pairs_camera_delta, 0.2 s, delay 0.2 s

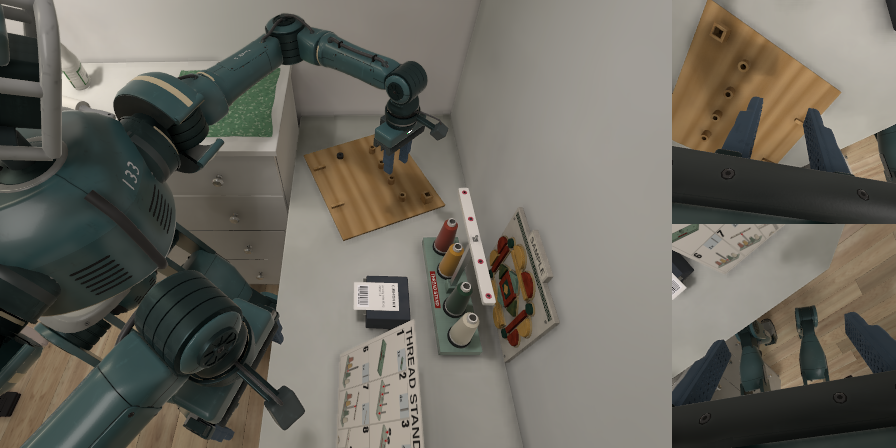R -106 194 460, 4 57 82, -41 76 -51, 110. L 139 -142 861, 4 57 82, -75 56 -36, 40. Base. Camera 858, -4 -57 -82

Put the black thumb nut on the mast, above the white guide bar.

R: position x=+0 y=+0 z=+0 | L: position x=-39 y=-31 z=+84 rotation rx=-0.6 ry=-9.7 rz=-13.9 | base forward=+0 left=+0 turn_left=+0.0
